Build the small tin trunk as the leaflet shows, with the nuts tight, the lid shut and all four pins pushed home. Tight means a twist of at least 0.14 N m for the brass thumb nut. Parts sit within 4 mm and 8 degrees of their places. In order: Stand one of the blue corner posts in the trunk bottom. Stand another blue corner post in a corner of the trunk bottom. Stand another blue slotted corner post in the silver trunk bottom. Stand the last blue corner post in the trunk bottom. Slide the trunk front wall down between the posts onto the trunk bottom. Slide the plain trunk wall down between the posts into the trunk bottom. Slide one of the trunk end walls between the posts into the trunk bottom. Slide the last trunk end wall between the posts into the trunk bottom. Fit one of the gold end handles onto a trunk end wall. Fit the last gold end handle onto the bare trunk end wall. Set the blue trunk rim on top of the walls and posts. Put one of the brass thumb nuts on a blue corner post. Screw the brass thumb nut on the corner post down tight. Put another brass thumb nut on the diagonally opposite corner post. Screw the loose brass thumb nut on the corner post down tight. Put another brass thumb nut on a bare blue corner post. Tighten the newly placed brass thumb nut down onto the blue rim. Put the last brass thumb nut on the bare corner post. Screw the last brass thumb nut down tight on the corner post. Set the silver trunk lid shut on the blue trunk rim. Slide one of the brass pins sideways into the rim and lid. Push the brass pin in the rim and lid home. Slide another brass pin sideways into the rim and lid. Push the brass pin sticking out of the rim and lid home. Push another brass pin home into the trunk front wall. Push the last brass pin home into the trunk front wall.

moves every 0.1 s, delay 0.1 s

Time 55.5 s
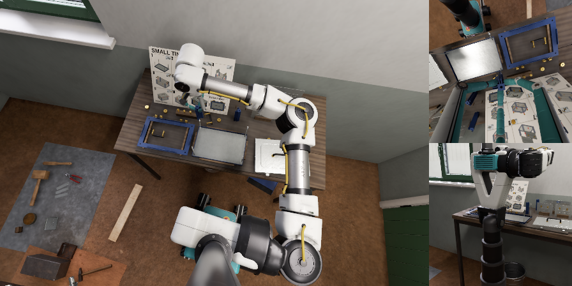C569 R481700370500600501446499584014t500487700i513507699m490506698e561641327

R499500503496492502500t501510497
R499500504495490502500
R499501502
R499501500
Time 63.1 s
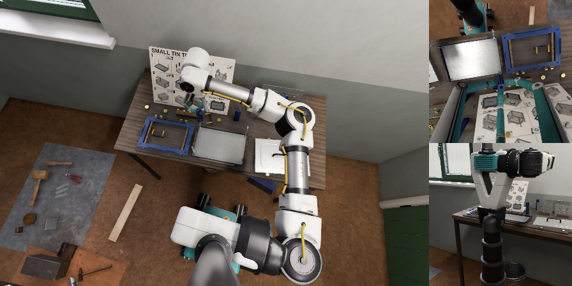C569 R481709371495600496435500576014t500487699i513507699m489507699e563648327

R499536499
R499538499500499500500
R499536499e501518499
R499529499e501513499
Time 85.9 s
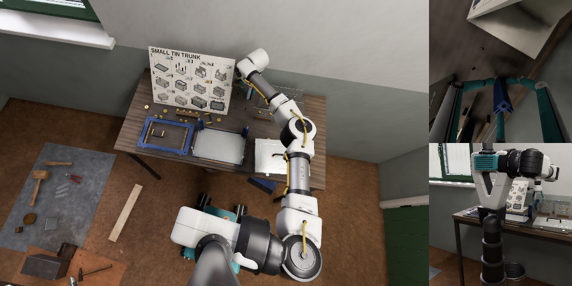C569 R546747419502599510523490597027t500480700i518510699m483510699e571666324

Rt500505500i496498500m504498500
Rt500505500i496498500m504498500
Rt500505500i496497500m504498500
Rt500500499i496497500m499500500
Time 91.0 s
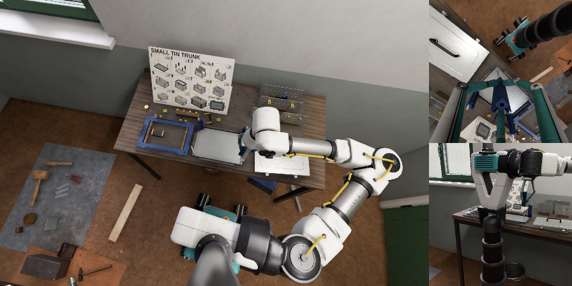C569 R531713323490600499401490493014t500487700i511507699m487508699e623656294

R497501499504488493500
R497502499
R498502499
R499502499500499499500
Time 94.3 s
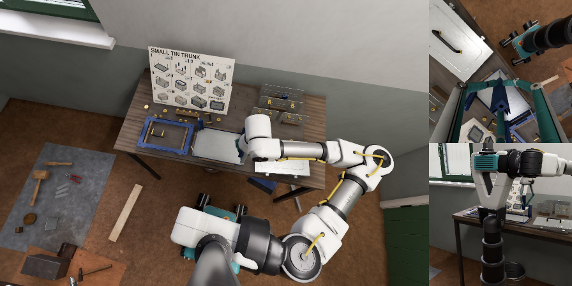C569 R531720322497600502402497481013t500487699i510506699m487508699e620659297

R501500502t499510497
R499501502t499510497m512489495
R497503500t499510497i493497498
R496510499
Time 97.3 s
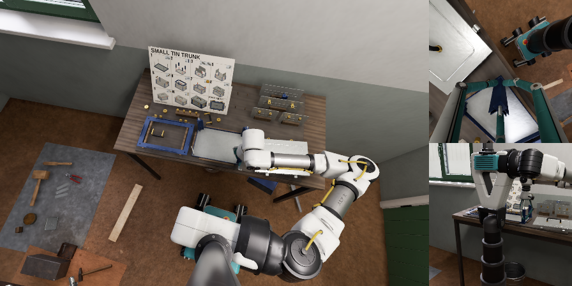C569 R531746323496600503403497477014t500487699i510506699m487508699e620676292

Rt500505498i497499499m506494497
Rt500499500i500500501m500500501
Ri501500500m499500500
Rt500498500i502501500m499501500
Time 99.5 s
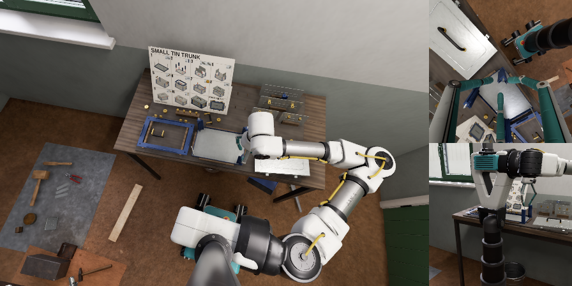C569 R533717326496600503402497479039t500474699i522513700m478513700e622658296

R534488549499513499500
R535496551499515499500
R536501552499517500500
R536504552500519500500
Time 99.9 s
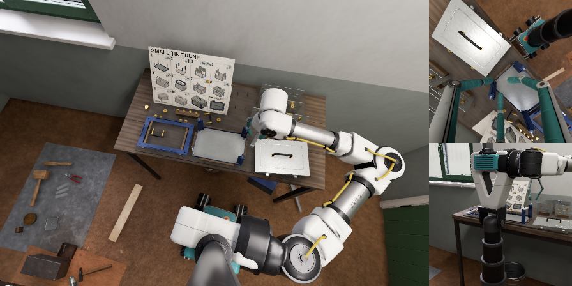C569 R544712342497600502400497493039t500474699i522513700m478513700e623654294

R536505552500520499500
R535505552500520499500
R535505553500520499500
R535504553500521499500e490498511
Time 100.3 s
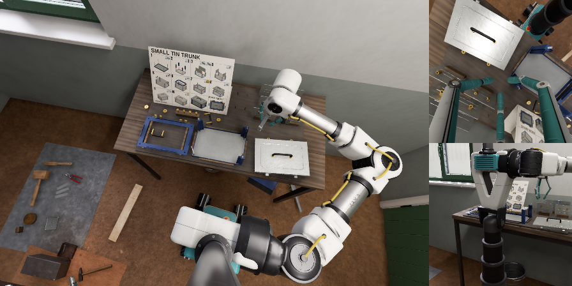C569 R557714361497600501401497516039t500474699i522513700m478513700e622655295

R535504552500521498500
R535503552500520498500
R535504552500518499500
R536504552500517499500
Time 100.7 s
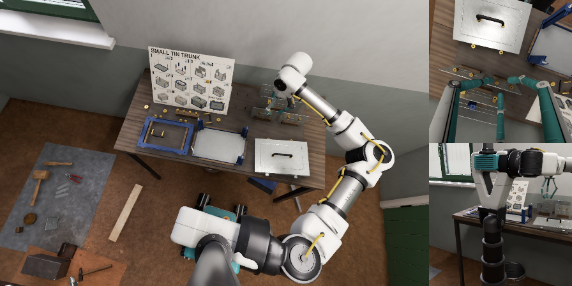C569 R570716379499600500408499540039t500474699i522513700m478513700e617655300

R535504551501516499500
R534505549501514498500
R529506543501511498500
R524509536501507499500
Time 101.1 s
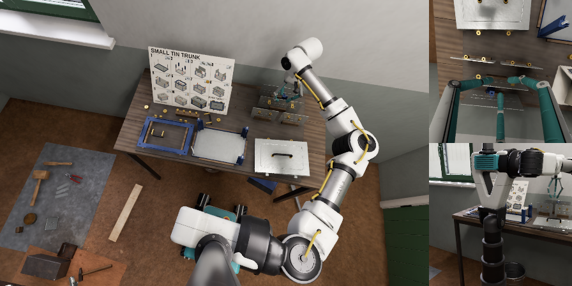C569 R583718397499600499418499557039t500474699i522513700m478513700e607655309

R515512524501504499500
R509513514
R503510505501501499500
hold
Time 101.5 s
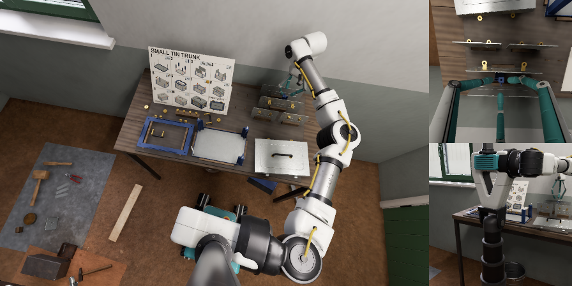C569 R590722407499600499422500563039t500474699i522513700m478513700e596655315

hold
hold
R499509499e499502499
R499519499501500499500
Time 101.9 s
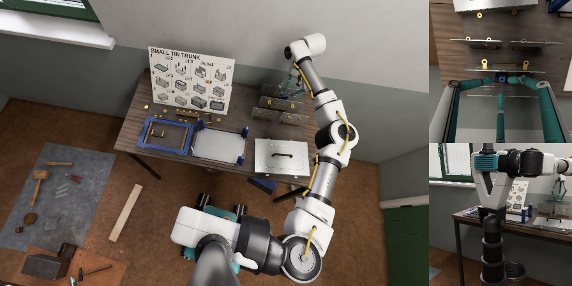C569 R590724408500600500422500563039t500474699i522513700m478513700e596656315

R499524498
R498521499
R498513498
hold
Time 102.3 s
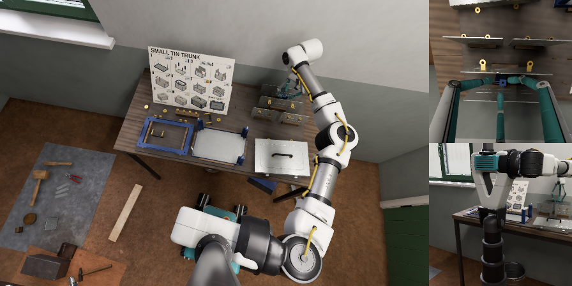C569 R590730408500600500422500563039t500474699i522513700m478513700e597658315

hold
hold
Rt500502500i497498500m503498500
Rt500504500i495497500m505497500
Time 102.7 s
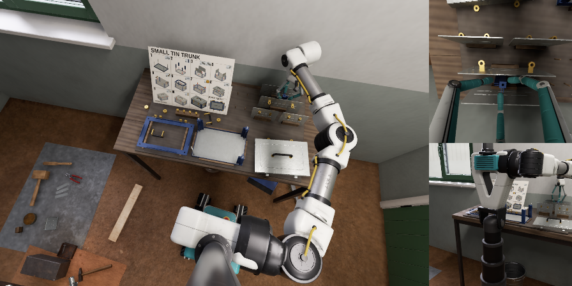C569 R590732408500600500422500563039t500474699i522513700m478513700e597659315

Rt500504500
Rt500504500i495497500m505497500
Rt500499500i500499500m505497500
Rt500501500i499499500m501499500
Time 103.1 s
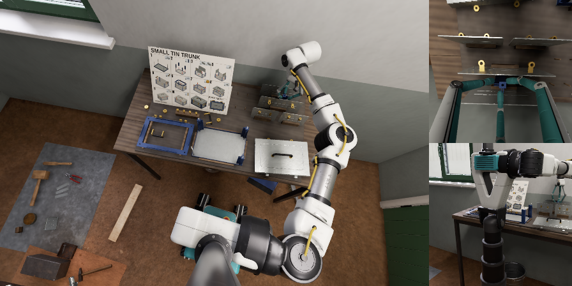C569 R590732408500600500422500563029t500477699i518511700m483510700e597659315

Rt500505499i493496498m505497498
Rt500510498i488493496m510495496
Rt500512497i485491495m514492495
hold
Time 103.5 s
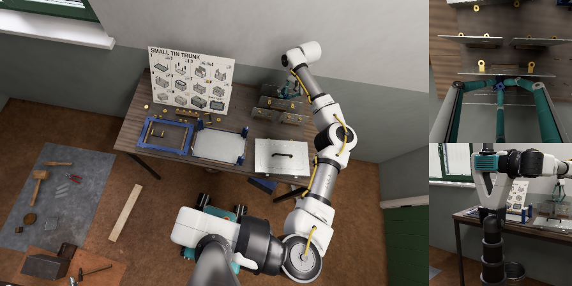C569 R590732408500600500422500563016t500483698i512506698m489506698e597659315

Rt500505499i493497498m507496498
Ri493498498
hold
Rm507495498
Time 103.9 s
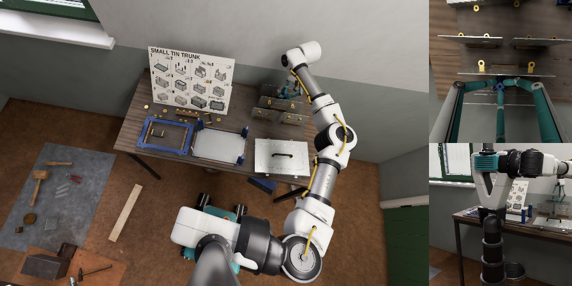C569 R590732408500600500422500563015t500484698i511506698m489506698e597659315

R499497499
R499488499
R499476500
R498461500
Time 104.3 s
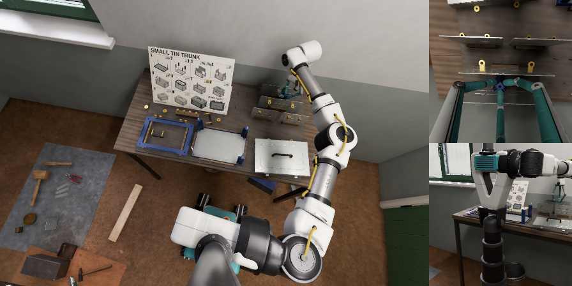C569 R590731408500600500422500563015t500484699i511506698m489506699e597658315

R498451500
R498442500t500506498i492497497m509494496
R497437499t500507498i490496497m511493496e490467506
R491440495500501500500t500508497i489495496m512493495e494468503
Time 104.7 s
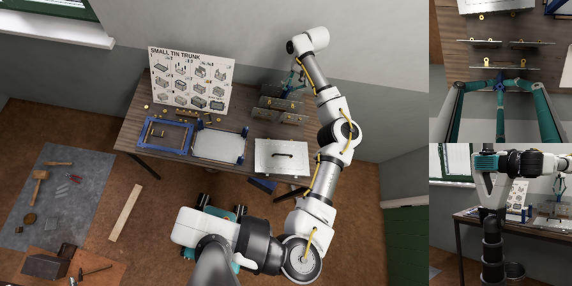C569 R590714408500600501422500563015t500484698i511506698m489506699e596652315

R483446489500502500500
R469458480499503500500
R458468473499505500500t500507498m512492495
R448480467499506500500
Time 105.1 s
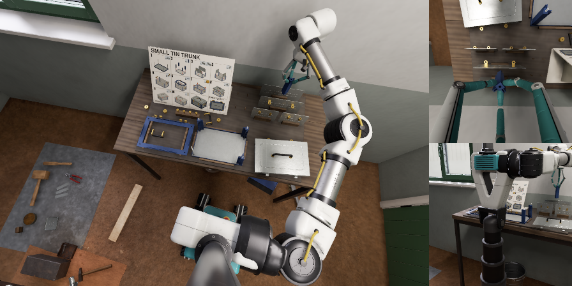C569 R584696404500600500424500565014t500485698i511506698m489506698e597642315

R444488465500507500500
R442495463500508500500
R442498464500510500500
R441499464499511500500
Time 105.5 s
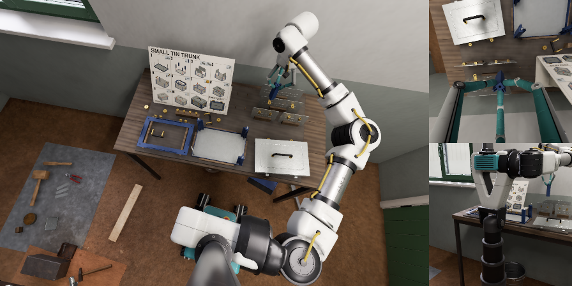C569 R565693393501600501430500571014t500484698i511506698m489506698e602642311

R441499464499511500500
R441500464499511500500i489496496
R441500463499512500500t500503499i493499498m508494496
R441500464499512500500
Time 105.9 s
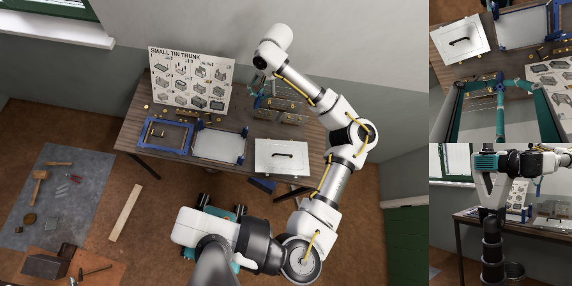C569 R545693380502600501440501580014t500484698i511506698m489506698e602644312

R441500464499512499500
R441500464500512499500m508495497e484466505
R441500464500512499500
R443498464500513500500
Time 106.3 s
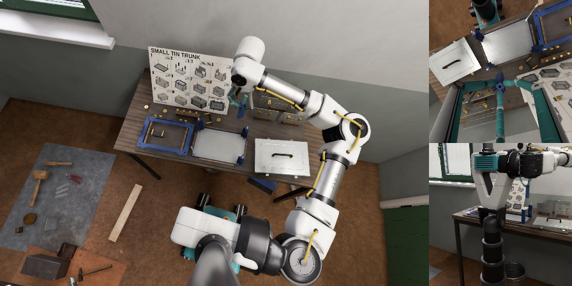C569 R525693368503600500452501588015t500484698i511507698m488506698e596642315

R442500463499512500500t500506498i492497497m511494496
R443500465500512500500t500506499
R442500464500511500500
R441499464500510500500
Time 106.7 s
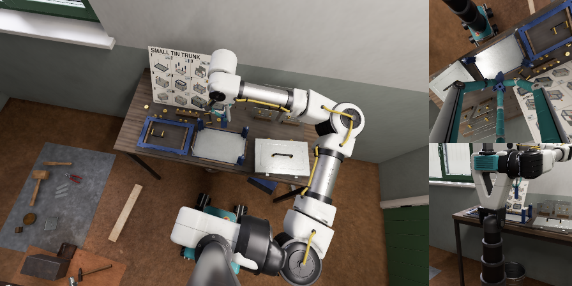C569 R506693355504600500466502594015t500484698i511507698m489506698e587633318

R441500464500509500500t500504499i494498498m509495497
R443500465500508500500
R445501466500507500500e460491508
R452503470500505500500
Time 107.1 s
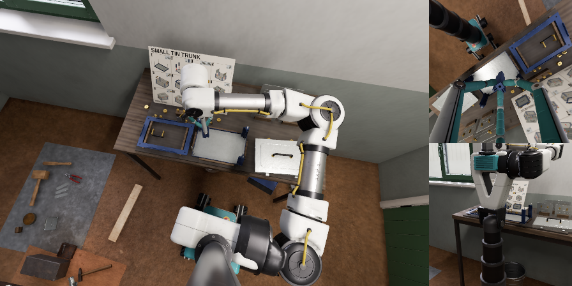C569 R486693343504600500476501597015t500484699i511507698m489506698e573631323

R460507475500504500500
R474512484
R486514491
R495511496
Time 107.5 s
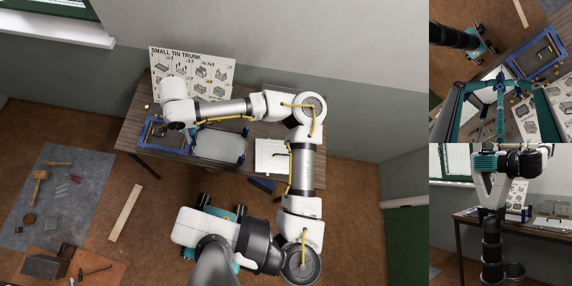C569 R474697335505600500481501598015t500484699i511507698m489506698e562629325

R498505498
hold
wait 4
R499500499500499500500
R499501499500496500500
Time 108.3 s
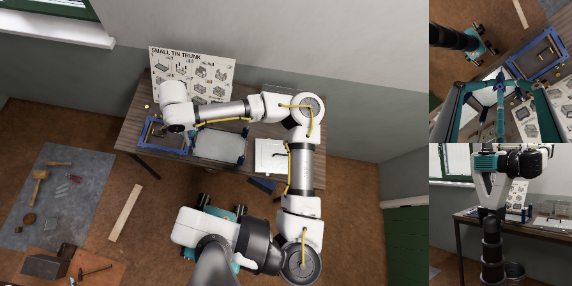C569 R473699335504600499481502598015t500484699i511507698m489506698e561631325

R499502499500495499500
R499502499
R499502499i495498499m510494496
R499502499
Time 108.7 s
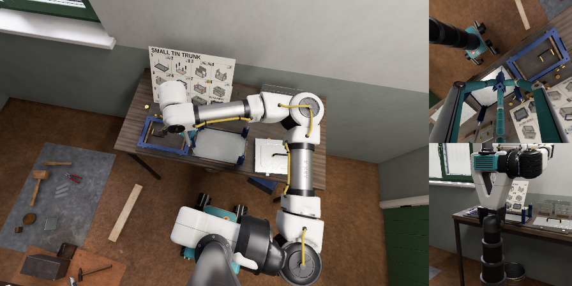C569 R473700335505600499476502597015t500484699i511507698m489506698e561632325

R499502499
R499503499
R498505499
R498506499
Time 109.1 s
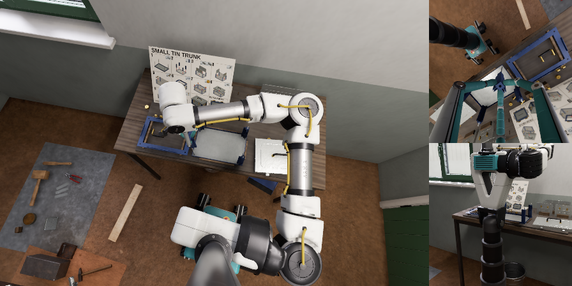C569 R473701335505600499476502597015t500484699i512507699m489506698e561632325

R499499499
Rt500505498i492498497m509493496
hold
hold
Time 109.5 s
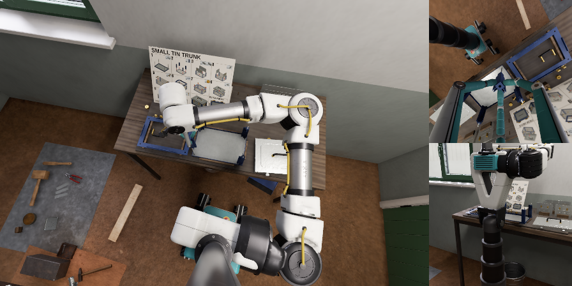C569 R473701335505600499476502597015t500484699i512507699m490506698e561632326

hold
hold
hold
R498495499
R498492499
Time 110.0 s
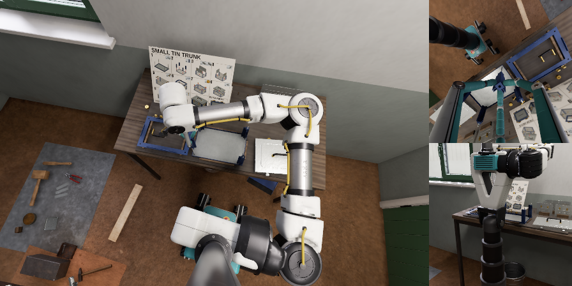C569 R473701335505600499476502597015t500483698i511507698m489506698e561632325

R498492499t499507498i492497497m510494496
hold
Ri491496497
Rm510493496
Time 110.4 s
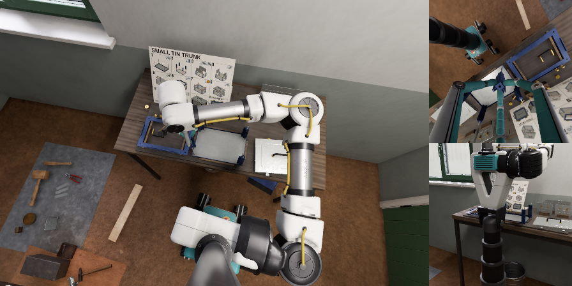C569 R473699335505600499476502597015t500484698i511506698m490506698e561631325

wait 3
R499500499500501501500
R499501500500502502500
R500502500499503502500
R500502500
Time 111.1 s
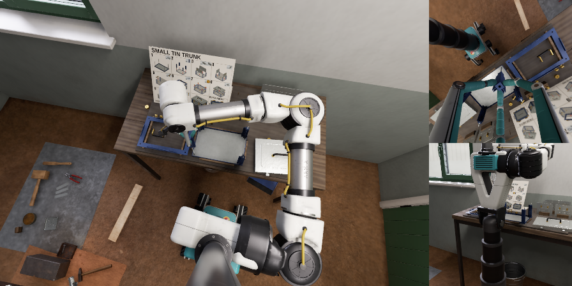C569 R473699335504600499478501597015t500484698i511506698m489506698e561632325

R499502499
R498502499
R498503499
R499504499
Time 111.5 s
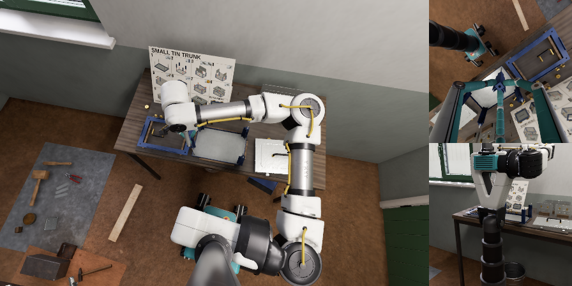C569 R473700335503600498479502598015t500484698i511506698m489506698e562633325

R499505499
R499505499
R499506499
R499506499
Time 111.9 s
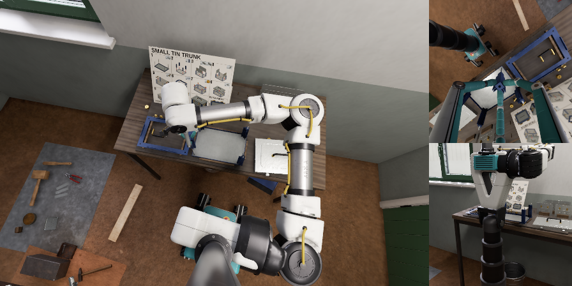C569 R473702335503600498479502598015t500484698i511506698m489506698e562634326

R499506499
R499506500
R499506500
R499506500
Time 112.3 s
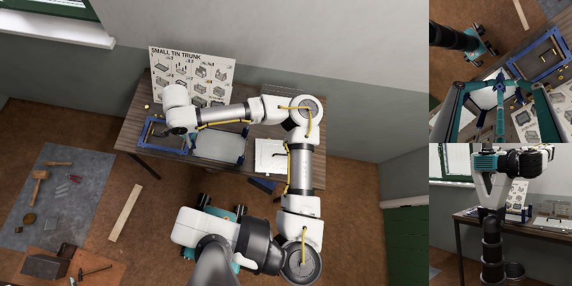C569 R473705335503600498479502598015t500484698i511506698m489506698e562635326

R499504499
R499499499t499508498i490496497
hold
Rt499508498
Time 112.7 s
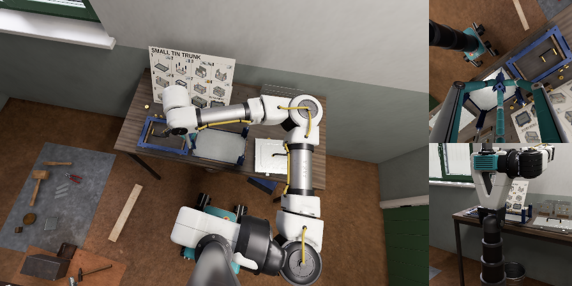C569 R473705335503600498479502598014t500484698i511506698m489506698e562636326

Rt499508498i490495496
hold
hold
R499500501
R499500503t499506498i493497497m508494497
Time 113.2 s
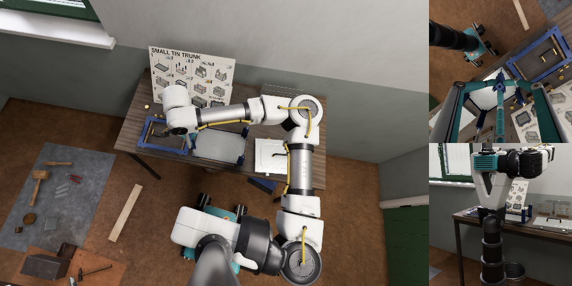C569 R473705335503600498479502598014t500484698i511506698m489506698e562635326

R497501503t499504499i495498499m506495498
R495501500m507495498
R494501496i495498498m508494497
R495500494
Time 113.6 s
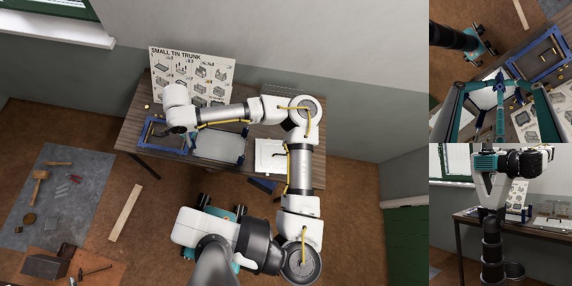C569 R473706336503600498479502598015t500484699i511507699m489506698e561636326

R498500493
R501500494
R504500496t499506498i494497498m509494497
R505500499
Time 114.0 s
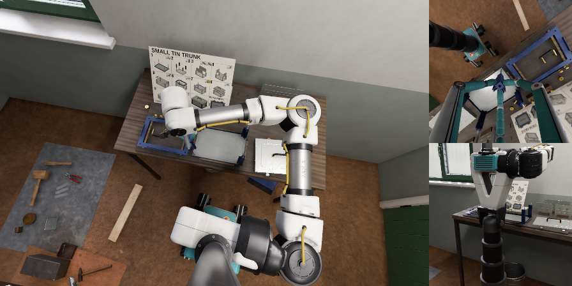C569 R472706334503600498479502598015t500483699i511507698m489506698e561636326

R505500502i493497498
R503500504m509494496
R499501503t499507498m509493496
R495504500
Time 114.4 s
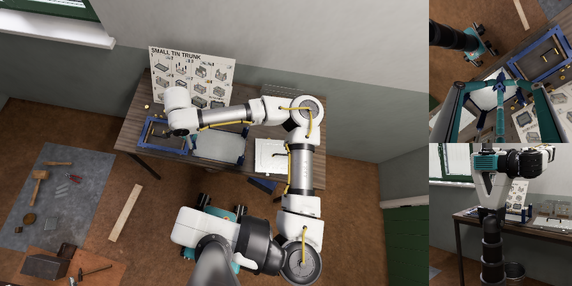C569 R474706335503600498479502598015t500483699i511506698m489506698e563636326

R494511498
R496519498
R498528499
R499534499
